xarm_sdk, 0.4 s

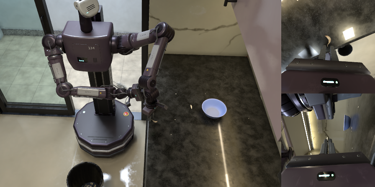R 296 412 955, 13 95 28, 3 27 -96, 4. L 426 401 863, 0 0 -100, 85 -53 0, 14. Camera 1419 399 2140, -68 -4 -73, -6 100 0
right.set_servo_cartesian([296.2, 412.4, 954.5, -73.9, 0.2, -7.8])
right.set_gripper_position(28)
left.set_servo_cartesian([425.7, 401.4, 863.1, 180.0, -0.2, 58.2])
left.set_gripper_position(104)

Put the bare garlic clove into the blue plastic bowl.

right.set_servo_cartesian([296.0, 412.7, 954.5, -73.9, 0.1, -7.8])
right.set_gripper_position(36)
left.set_servo_cartesian([424.9, 402.1, 871.9, 180.0, -0.2, 58.2])
left.set_gripper_position(110)
